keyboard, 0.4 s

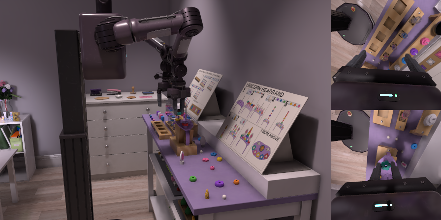R 65 335 1381, 0 100 0, 87 0 50, 27. L 11 332 1591, 0 100 0, 74 1 67, 110. Base. Camera 514, 0 23 97, 100 1 0

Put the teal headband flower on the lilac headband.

R> f15 x27
